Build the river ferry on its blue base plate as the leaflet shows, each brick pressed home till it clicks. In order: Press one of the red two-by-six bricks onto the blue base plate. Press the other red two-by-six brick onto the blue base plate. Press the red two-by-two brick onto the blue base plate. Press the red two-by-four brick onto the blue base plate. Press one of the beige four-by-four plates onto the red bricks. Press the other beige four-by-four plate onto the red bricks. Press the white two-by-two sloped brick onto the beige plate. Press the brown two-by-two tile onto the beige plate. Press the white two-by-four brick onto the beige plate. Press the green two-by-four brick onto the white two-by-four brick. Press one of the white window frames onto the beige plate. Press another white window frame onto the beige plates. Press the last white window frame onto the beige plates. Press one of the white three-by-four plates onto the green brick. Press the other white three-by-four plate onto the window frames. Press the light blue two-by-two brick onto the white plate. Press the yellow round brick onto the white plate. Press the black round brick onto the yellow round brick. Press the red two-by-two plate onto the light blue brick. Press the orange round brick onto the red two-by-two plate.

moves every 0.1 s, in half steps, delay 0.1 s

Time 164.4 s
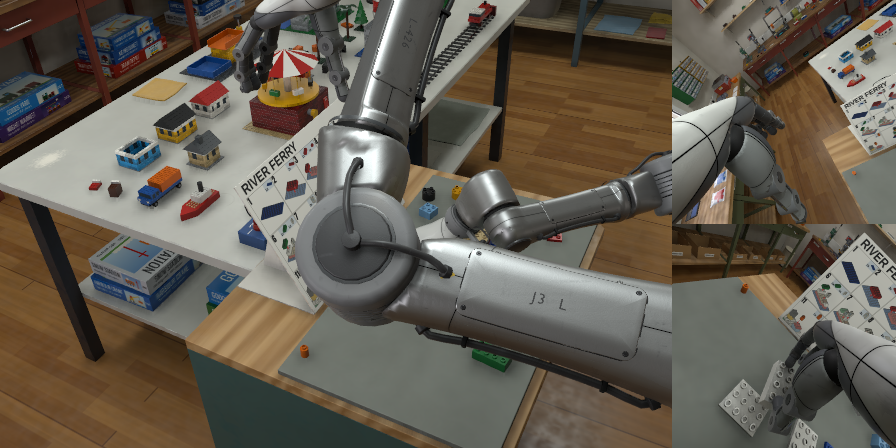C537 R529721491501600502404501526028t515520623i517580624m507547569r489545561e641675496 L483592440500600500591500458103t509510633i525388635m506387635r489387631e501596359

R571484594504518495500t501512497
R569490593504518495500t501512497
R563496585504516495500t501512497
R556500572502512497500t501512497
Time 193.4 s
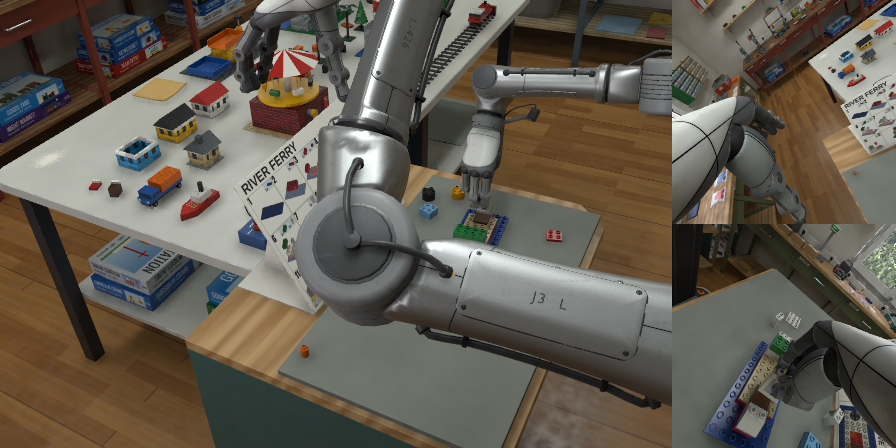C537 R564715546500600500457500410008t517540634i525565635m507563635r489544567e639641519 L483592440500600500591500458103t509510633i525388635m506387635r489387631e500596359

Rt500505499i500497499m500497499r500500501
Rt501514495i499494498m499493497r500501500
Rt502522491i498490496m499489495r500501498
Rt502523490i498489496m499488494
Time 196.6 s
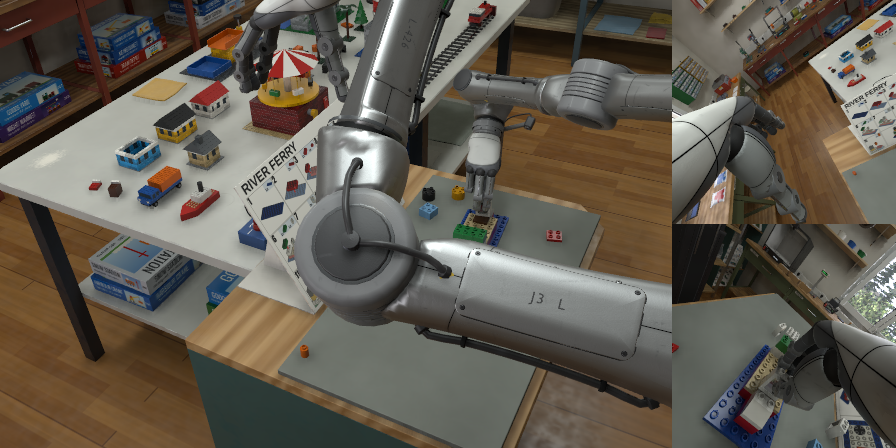C537 R565720549490598480471478407006t517541633i525563635m507563635r489547560e602639511 L483592440500600500591500458103t509510633i525388635m506387635r489387631e500596359

Rt500499500i500501500m500501500
Rt500498500i500503500m500502499
R503494490t499492500i500507500m500507499r500499503
Rt498487501i500511501m500510500r500498506
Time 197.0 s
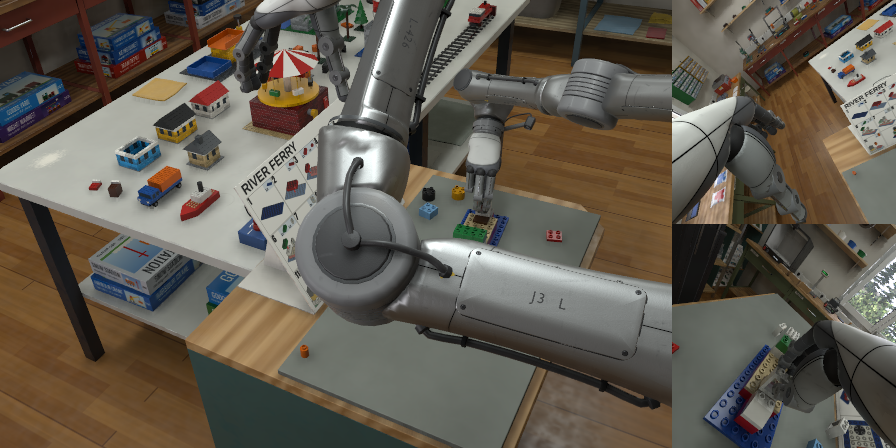C537 R566720549490598480471478407010t517539633i525566635m507565634r489547560e602639511 L483592440500600500591500458103t509510633i525388635m506387635r489387631e501596359

Ri501508501r500497507
Rr500498507
Ri501500500r500499505
hold
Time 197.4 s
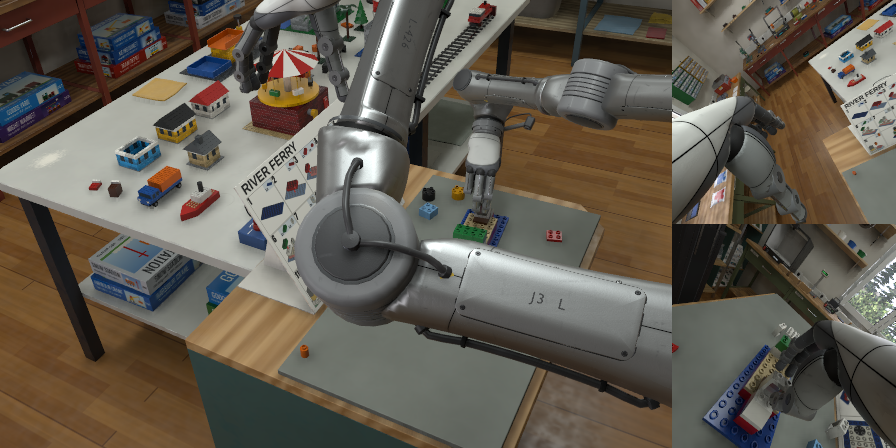C537 R565720549490598480471478407031t515527634i525575636m507574635r489544569e602639511 L483592440500600500591500458103t509510633i525388635m506387635r489387631e500596359

hold
Rr500500501
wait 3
R504490495507504498500
R504486498512504494500
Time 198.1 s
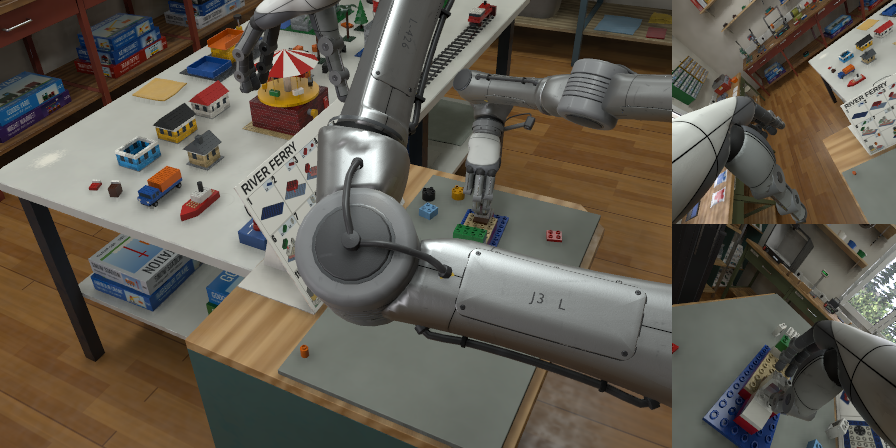C537 R566720549490598481471478407031t515527634i526574635m507574635r489544571e602639511 L483592440500600500591500458103t509510633i525388635m506387635r489387631e500596359

R499486494511502493500
hold
R502496494501500498500
R507496495
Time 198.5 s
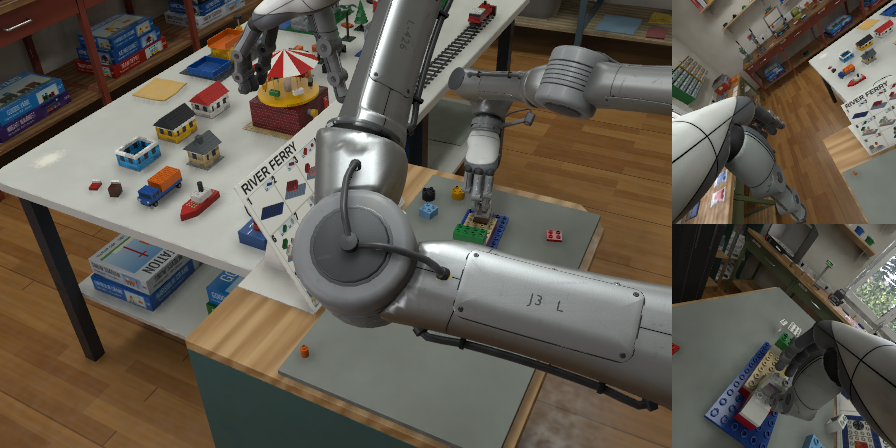C537 R565719550493599486469485406031t515527634i526574635m507574635r489544571e592631508 L483592440500600500591500458103t509510633i525388635m506387635r489387631e500596359

hold
hold
hold
hold
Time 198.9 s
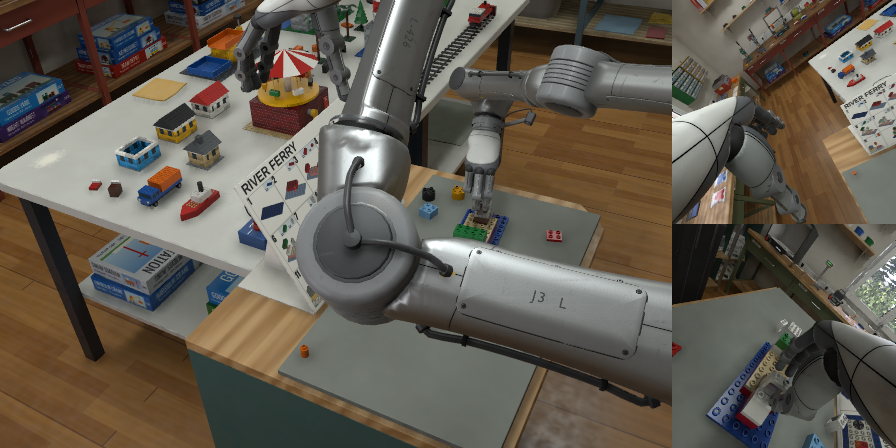C537 R566719550493599486469485406031t515527634i526574635m507574635r489544571e592631508 L483592440500600500591500458103t509510633i525388635m506387635r489387631e501596359

R503492492 L501494496
R505480494e512494504 L502482497e502482504
R509470495e515482504 L504468495e500470503
R511466493e515480504 L504466495e500468503
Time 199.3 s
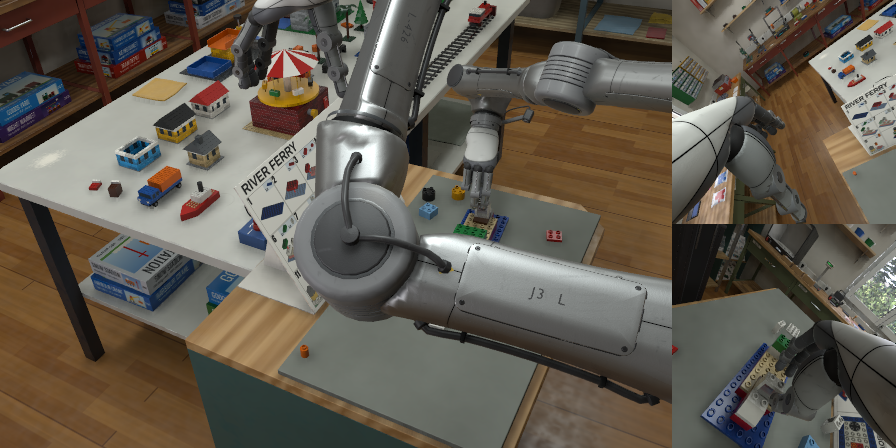C537 R565716550493599486469485406031t515527634i526574635m507574635r489544571e591629508 L483589440500600500591500458103t509510633i525388635m506387635r489387631e501594359

R506474492e509490502 L504478495e500480503
R503488492
hold
L500498497
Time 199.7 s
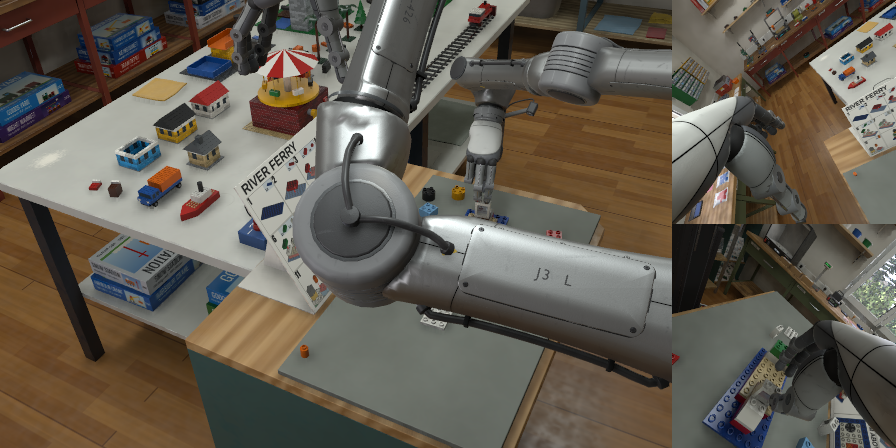C537 R566713550493599486468485406031t515527634i526574635m507574635r489544571e592625508 L483586440500600500591500458103t509510633i525388635m506387635r489387631e500590359

hold
hold
R502494494
R502494501503502500500
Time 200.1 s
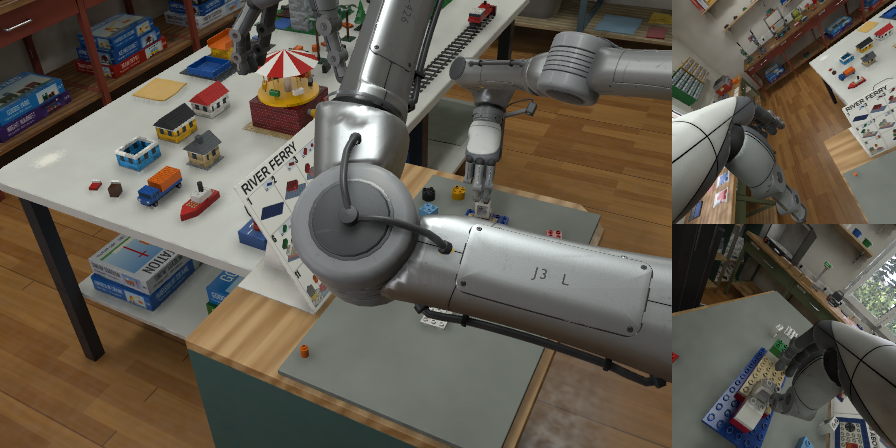C537 R566713550493599486468484406031t515527634i526574635m507574635r489544571e592625508 L483586440500600500591500458103t509510633i525388635m506387635r489387631e501590359

R499492514504502501500
R496488525507504501500
R497484533511506499500
R496480535513506500500
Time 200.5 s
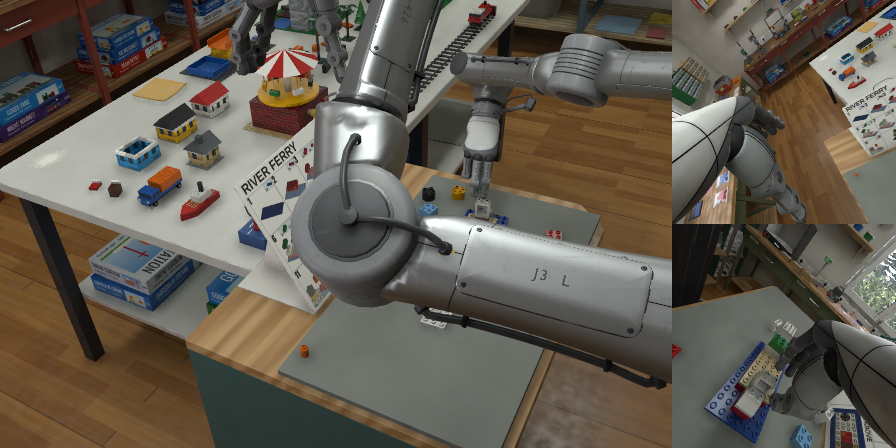C537 R565712555493599490466488407031t515527634i526574635m507574635r489544571e597627510 L483586440500600500591500458103t509510633i525388635m506387635r489387631e500590359

R496476530514506501500e571524526
R498474519513504500500e575518521
R498472503510504500500e575514521
R501472486508502499500e576514519
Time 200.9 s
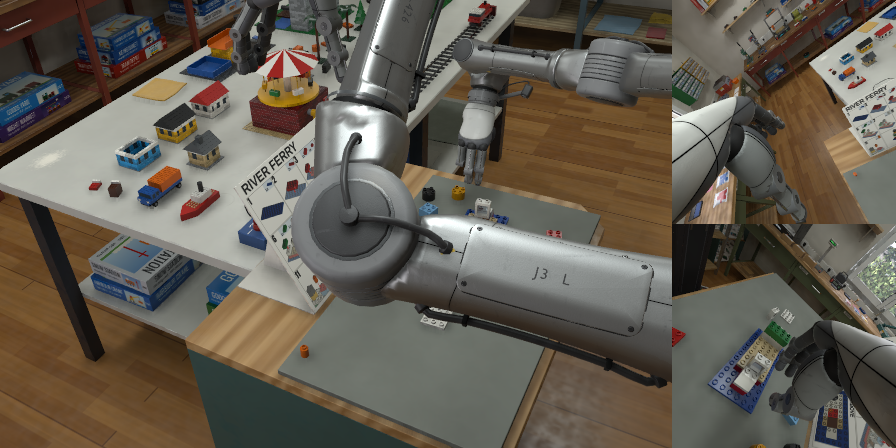C537 R563708562495600499463497407031t515527634i526574635m507574635r489544571e610631515 L483586440500600500591500458103t509510633i525388635m506387635r489387631e500590359

R505474471504502498500e569504516
R508480461501500496500e554500509
R510486455498500496500e545500507
R511488453498498496500e536500506
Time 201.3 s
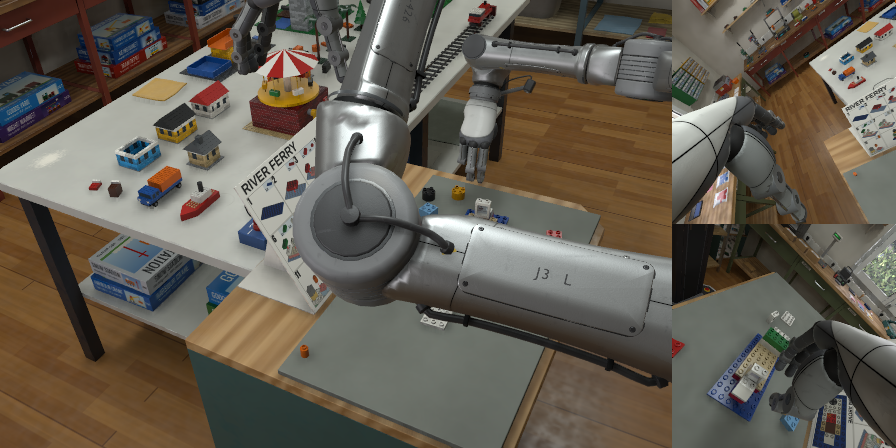C537 R564704557498600502462501407031t515527634i526574635m507574635r489544571e627633519 L483586440500600500591500458103t509510633i525388635m506387635r489387631e500590359

R511492457497498498500e525498504
R508494468497498498500
hold
R503496492
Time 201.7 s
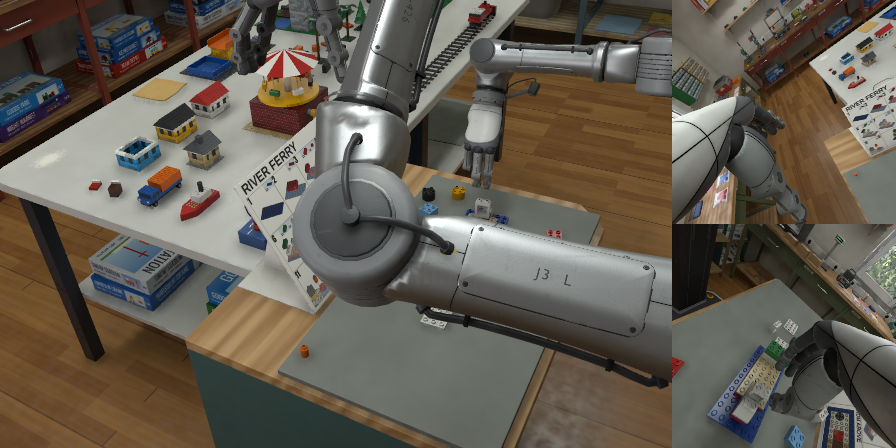C537 R566703550500600501463501407031t515527634i526574635m507574635r489544571e636632520 L483586440500600500591500458103t509510633i525388635m506387635r489387631e500590359

hold
hold
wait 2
R501498496
R501508496e487512497 L501508496e502510504
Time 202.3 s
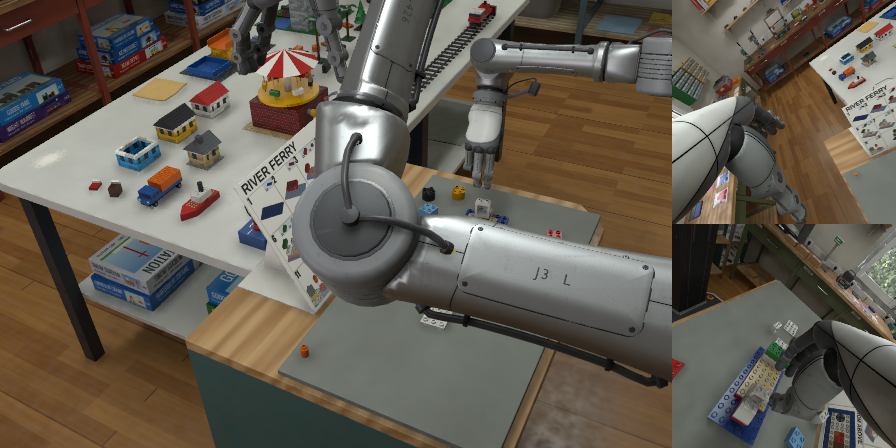C537 R566703550500600500463500407031t515527634i526574635m507574635r489544571e636632520 L483586440500600500591500458103t509510633i525388635m506387635r489387631e500590359

R501522496e488526499 L501522496e502524504
R502530497e488536499 L502532497e502532504
R501524498e488530499 L502526497e502526504
Re488516499
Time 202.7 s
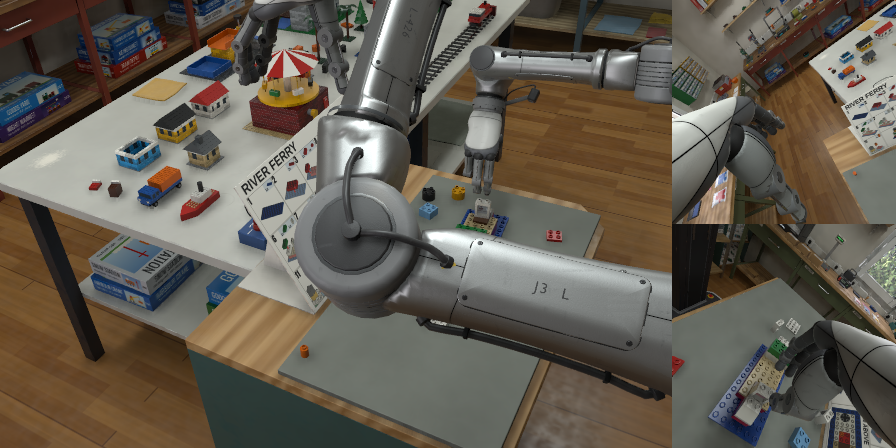C537 R566707550500600500463500407031t515527634i526574635m507574635r489544571e636637520 L483590440500600500591500458103t509510633i525388635m506387635r489387631e500594359

L502500494
hold
hold
hold
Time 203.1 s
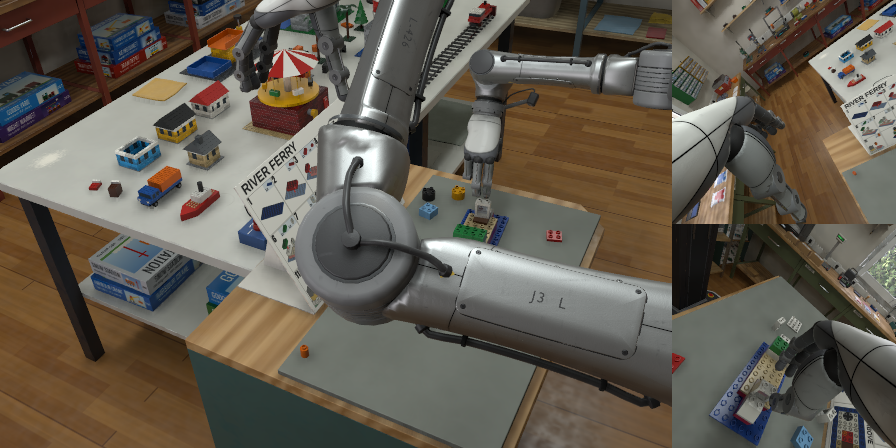C537 R566709550500600500463500407031t515527634i526574635m507574635r489544571e636638520 L483592440500600500591500458103t509510633i525388635m506387635r489387631e500596359

R501508496i500498500m500499500
R501516496i500499500m500500501
R501524496t500506499i499497499m500498499r500500499
R501524496500502500500t500500501i500499500m500499500r500500501
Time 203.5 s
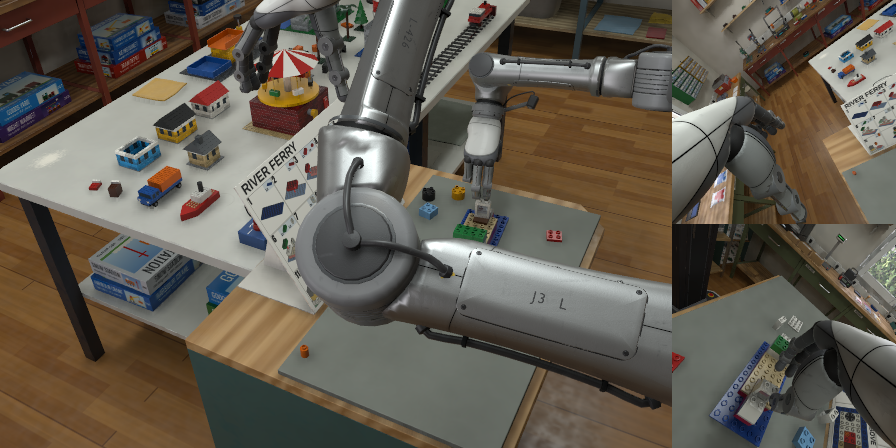C537 R566711550500600500463500407030t515527634i526573635m507574635r489544571e636639520 L483592440500600500591500458103t509510633i525388635m506387635r489387631e500596359

R502522494t500499500r500500501
R504516495t500505499i500497500m500497500r500500499
R502512497t500501500i500500501m500499500r500500499
R501508498t500503500i500499500m500499500
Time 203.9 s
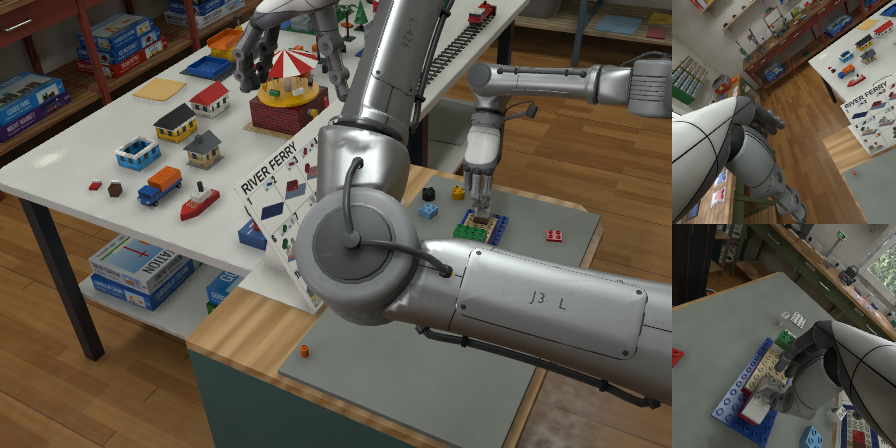C537 R566716549500600500463500407027t515529634i526571635m507573635r489544572e634642518 L483592440500600500591500458103t509510633i525388635m506387635r489387631e500596359

R500504497t500498501i500502500m500501501r500500501
R501504496i500497500m500499501
Rt500503500i500495500m500495500
R502500497t501504500m500494500
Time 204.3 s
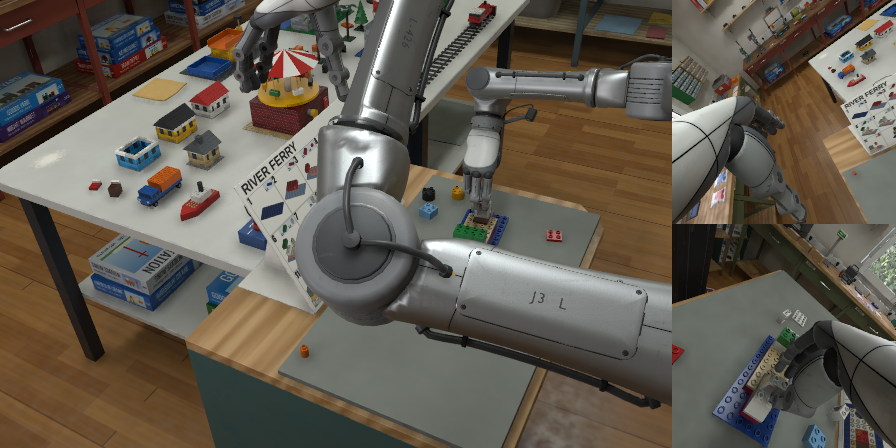C537 R566718550500600500463500407025t515530634i526571635m507572636r489543571e633643518 L483592440500600500591500458103t509510633i525388635m506387635r489387631e500596359

R502498497t501504500i500494499m500494499
Rt501504500i500495500m500495500
R501498496i500495500m500495500
Rt500499500i500501500m500495500
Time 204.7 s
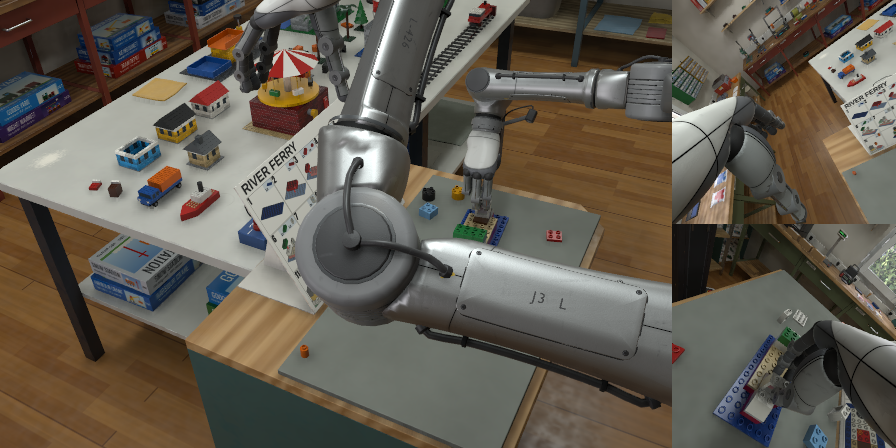C537 R566718550500600500463500407014t516534634i526564635m507565635r489544572e633643518 L483592440500600500591500458103t509510633i525388635m506387635r489387631e500596359

Rt500506499i499497499m500498499r500500499
Rt502518494i498492497m499494496r500500497
Rt503529489i498487495m499490494
Rt503528488i498486494m499488493r500500497
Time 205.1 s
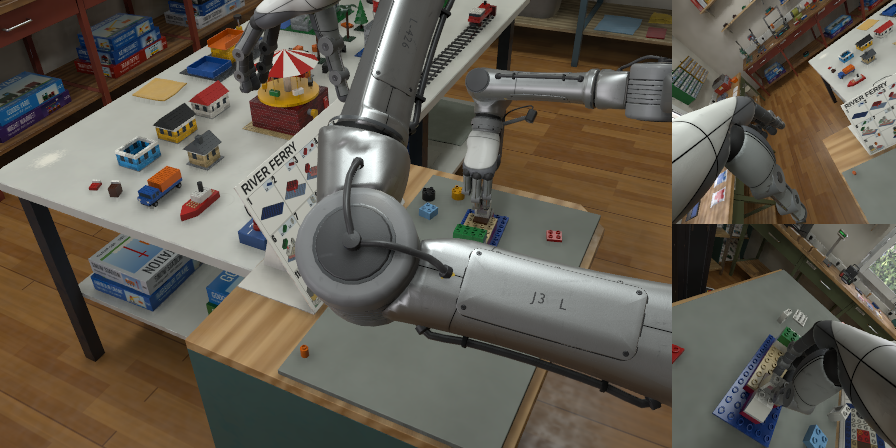C537 R566718549500600500463500407012t516535634i525563635m507563635r489544570e633643518 L483592440500600500591500458103t509510633i525388635m506387635r489387631e500596359

R502490497t503527489i497485494m499486494r500500497
R502480497t503527489r500500497
R499474489498502499500t502527489r500500497
R489478476495504496500t502527489r500501497
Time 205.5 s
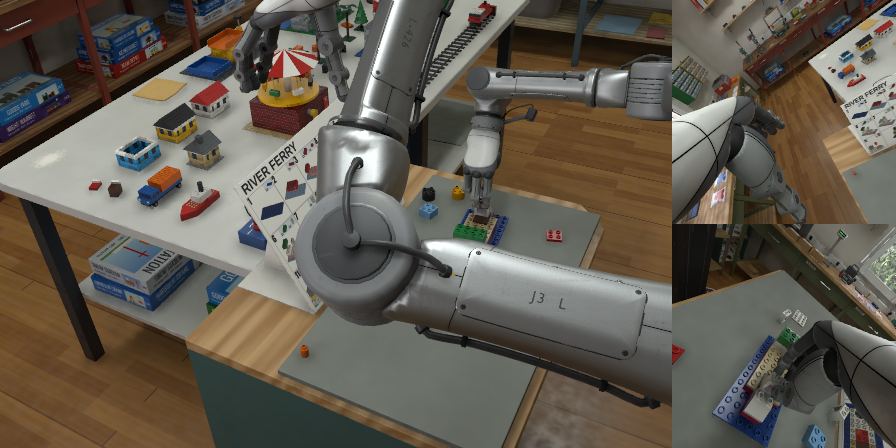C537 R566717550500600500463500407010t516537634i525563635m506562635r489544566e633642518 L483592440500600500591500458103t509510633i525388635m506387635r489387631e500596359

R482488468492506494500t502527489r500501497
R477500464491508493500t502527489r500501497
R482508471493506492500t502527489r500501497
R490512480t502527489
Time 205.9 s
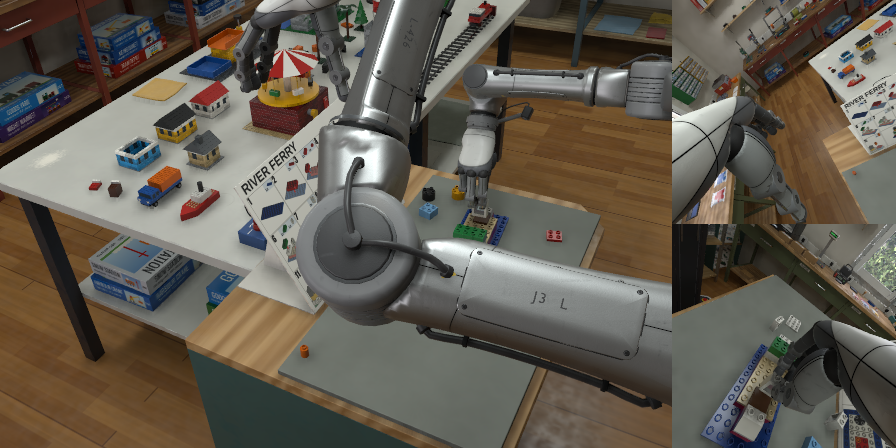C537 R563715544504600495459497409010t516537634i525563635m505562635r489545563e632643518 L483592440500600500591500458103t509510633i525388635m506387635r489387631e500596359

R497508490500502500500t502527489r500501499
R502504494t502527489r500501499
Rt501527489
Rt501527489
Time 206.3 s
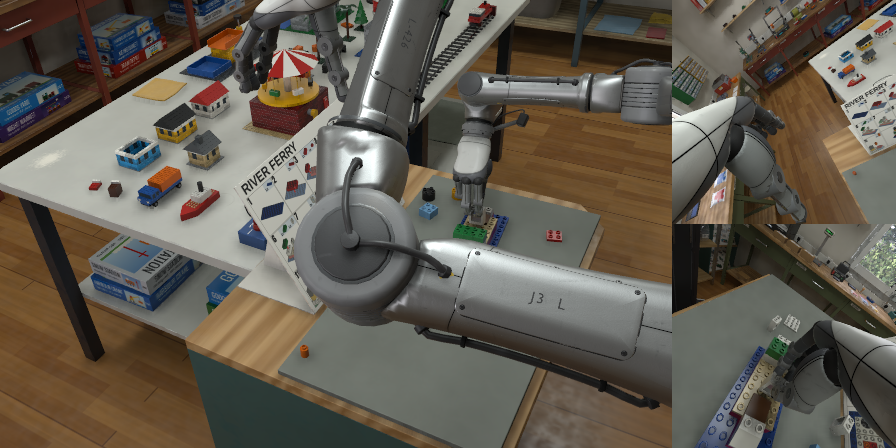C537 R561717542506600494457497410010t516537634i525563635m505562635r489546561e631644517 L483592440500600500591500458103t509510633i525388635m506387635r489387631e500596359

Rt501527489
R500498497t501527489
R501502498504498501500t501527489
R504504498506496499500t501527489
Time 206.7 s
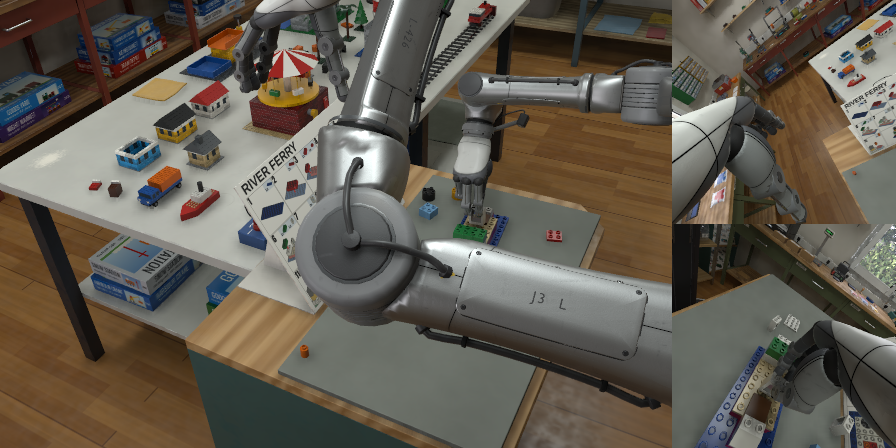C537 R561718542505600494457497410010t516537634i525563635m505562635r489546560e631644517 L483592440500600500591500458103t509510633i525388635m506387635r489387631e500596359

R506502499t500527489
R503502500t500527489
R501502498t500527489
R504502495502500501500t500527489
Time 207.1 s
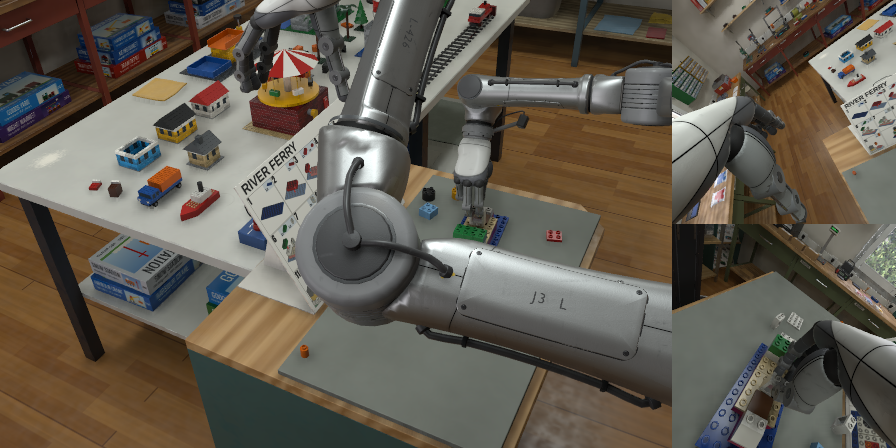C537 R562719543506600496459499409010t516537634i525563635m505562635r489546560e631644517 L483592440500600500591500458103t509510633i525388635m506387635r489387631e500596359

R507500495503500502500t500527489
R509500495503500505500t500527489
R511502493505500509500t499527489
R509504495504500511500t499527489
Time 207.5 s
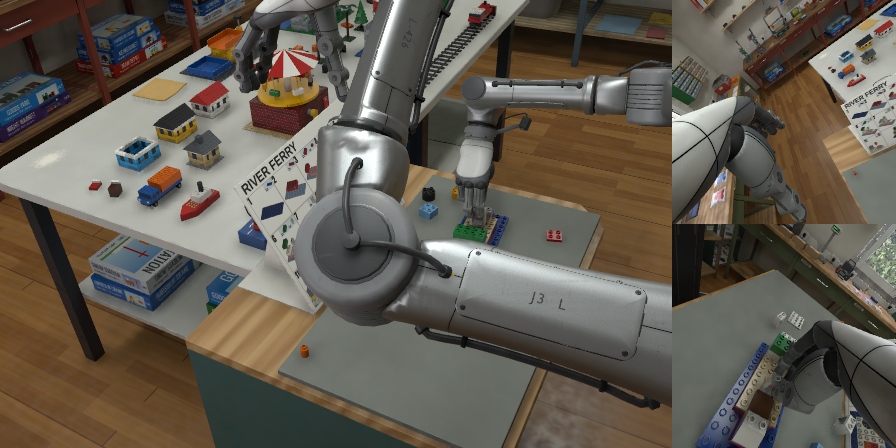C537 R562719542503600498459499409010t516537634i525563635m505562635r489546560e633645517 L483592440500600500591500458103t509510633i525388635m506387635r489387631e500596359

R505508497502500507500t499527489
R502508497t499527489
R502508497t499527489m500487493
Rt499527489
